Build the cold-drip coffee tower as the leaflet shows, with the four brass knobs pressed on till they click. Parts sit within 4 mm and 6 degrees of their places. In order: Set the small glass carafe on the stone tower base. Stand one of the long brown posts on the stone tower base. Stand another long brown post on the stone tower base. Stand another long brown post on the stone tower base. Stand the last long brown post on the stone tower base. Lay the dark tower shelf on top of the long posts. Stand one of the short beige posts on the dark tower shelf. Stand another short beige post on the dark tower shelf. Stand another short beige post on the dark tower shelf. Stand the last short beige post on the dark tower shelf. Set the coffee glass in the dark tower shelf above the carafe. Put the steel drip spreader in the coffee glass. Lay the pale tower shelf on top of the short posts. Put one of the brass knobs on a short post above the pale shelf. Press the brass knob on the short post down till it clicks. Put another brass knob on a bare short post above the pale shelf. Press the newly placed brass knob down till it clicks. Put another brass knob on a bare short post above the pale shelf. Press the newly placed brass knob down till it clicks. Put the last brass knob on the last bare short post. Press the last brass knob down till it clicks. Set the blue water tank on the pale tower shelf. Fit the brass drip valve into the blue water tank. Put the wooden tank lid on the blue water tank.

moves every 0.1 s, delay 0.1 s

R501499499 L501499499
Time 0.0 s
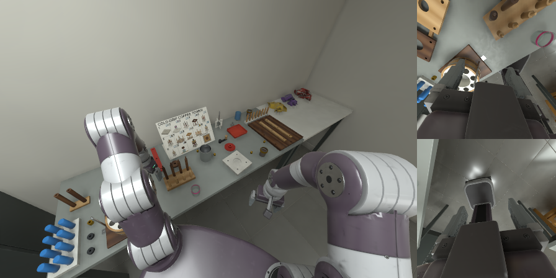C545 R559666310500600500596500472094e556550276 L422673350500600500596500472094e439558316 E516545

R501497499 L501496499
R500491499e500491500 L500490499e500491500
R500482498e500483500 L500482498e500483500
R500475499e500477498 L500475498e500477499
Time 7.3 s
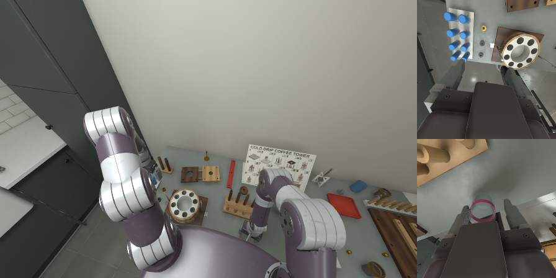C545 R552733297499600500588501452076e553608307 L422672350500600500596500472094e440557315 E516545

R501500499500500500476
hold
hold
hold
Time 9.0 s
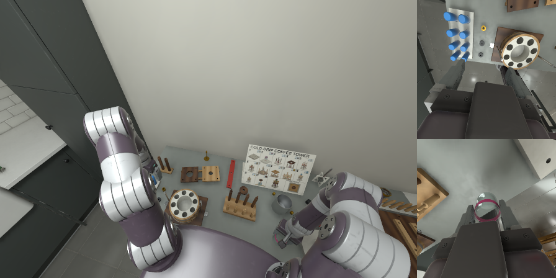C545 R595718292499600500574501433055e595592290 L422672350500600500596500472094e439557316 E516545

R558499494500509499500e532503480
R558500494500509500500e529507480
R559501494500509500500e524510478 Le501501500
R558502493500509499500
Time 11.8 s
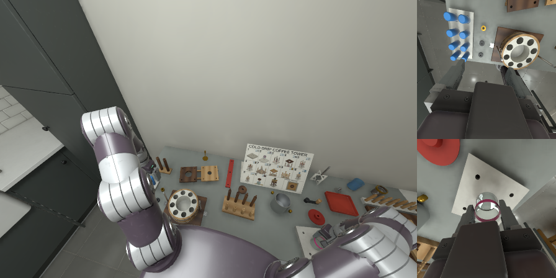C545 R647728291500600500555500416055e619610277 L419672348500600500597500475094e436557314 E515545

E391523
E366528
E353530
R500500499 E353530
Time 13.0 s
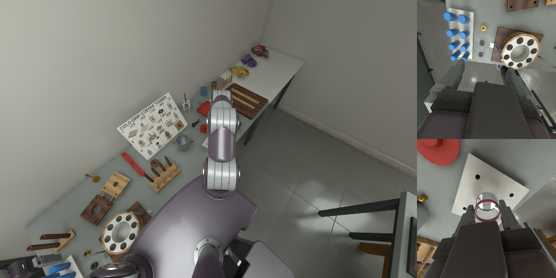C558 R512724391500600500599500510055e511606360 L356668215500600500567500574094e394553216 E452558

hold
hold
R500501499500500500513
hold
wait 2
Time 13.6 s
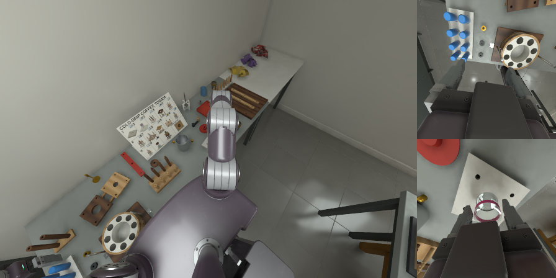C558 R512724391500600500599500510068e511606360 L356668215500600500567500574094e394553216 E452558

R501492499
R501479499
R499471499
R495470497500501500500
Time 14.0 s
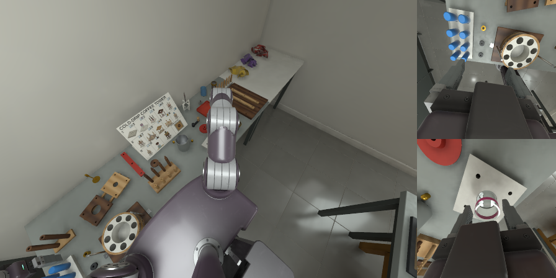C558 R512719391500600500599500510068e511602359 L357668215500600500567500574094e394553215 E452558

R486472491500502500495
R475475484500503500500
R465478478499503500495
R459479474499503501500
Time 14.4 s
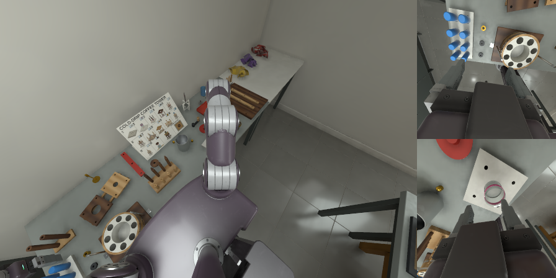C558 R504708387500600500600500507058e507591357 L356668215500600500567500574094e394553216 E452558

R455480471500504501495
R454481471500505500500
R454482470499505500494
R453483471499504501500
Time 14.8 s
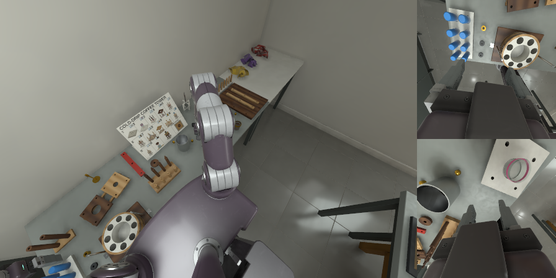C558 R486700375501600500600499501047e495581350 L357668215500600500567500574094e394553216 E452558

R453484471500504501495
R453485471500504501500
R452486470499504501495
R452487470499505501500
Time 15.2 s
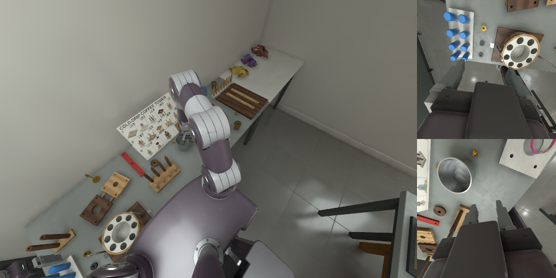C558 R467694363500600501600500495037e481574341 L357668215500600500567500574094e395553216 E452558

R452488470499505501500
R451490470499505501500
R453493471500504501500
R457496473500504501500
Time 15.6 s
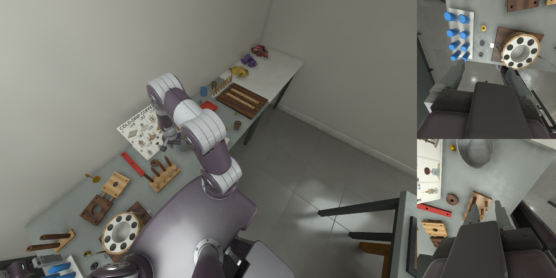C558 R447689351500600500599500488037e469570331 L357668215500600500567500574094e395553216 E452558

R465499477499503500500
R474502484499502501500
R484502491
R494502496500501501500
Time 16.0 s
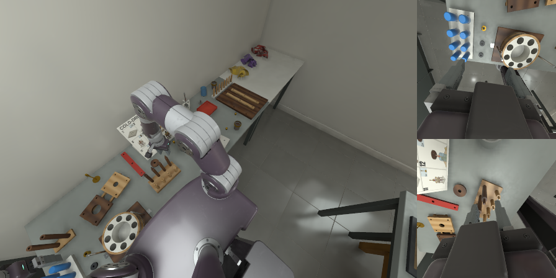C558 R434689342500600500599500484037e460571324 L357668215500600500567500574094e395553216 E452558

hold
hold
R501499500
R501505500
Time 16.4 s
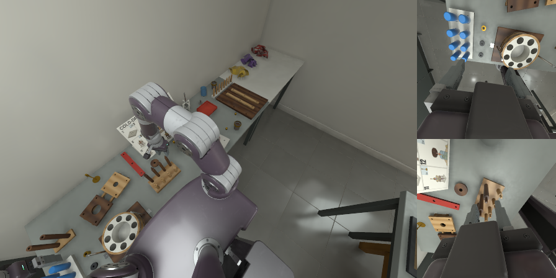C558 R433690342500600500599500483037e459572323 L357668215500600500567500574094e395553216 E452558

R500515499499499500500
R501524499
R501527500
R502528500
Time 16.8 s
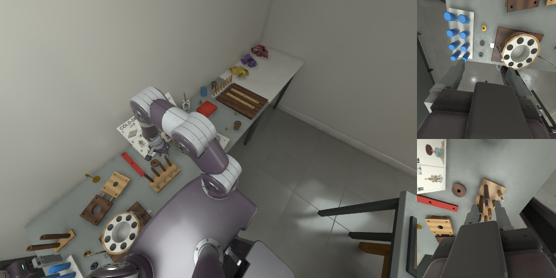C558 R432697342500600499599499484037e457577325 L357668215500600500567500574094e395553216 E452558

R502527499
R501525499
R501521499
R502515500
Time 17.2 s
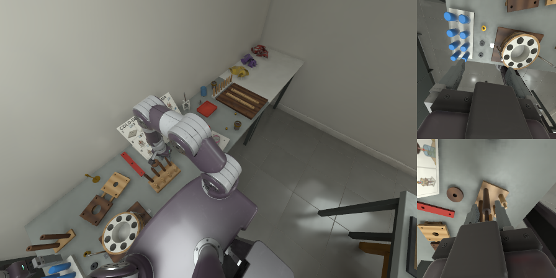C558 R432708341500600499599499484037e454586327 L357668215500600500567500574094e395553216 E452558

hold
hold
hold
R501499499500500501462
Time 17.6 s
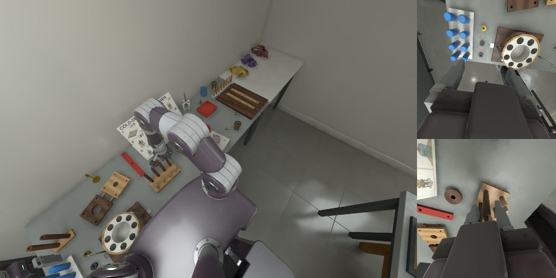C558 R432711342500600499599500484037e453590327 L357668215500600500567500574094e395553216 E452558

hold
R501499500500500500500
hold
R501493500
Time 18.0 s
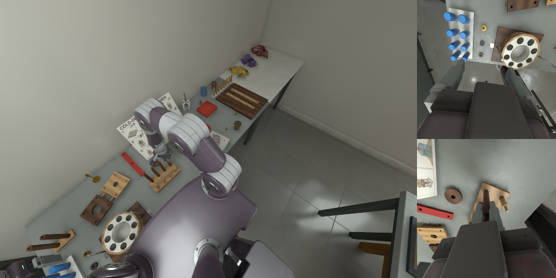C558 R432711341500600499599500484017e453590327 L357668215500600500567500574094e395553216 E452558

R501481500
R505474502
R513475506
R524479513
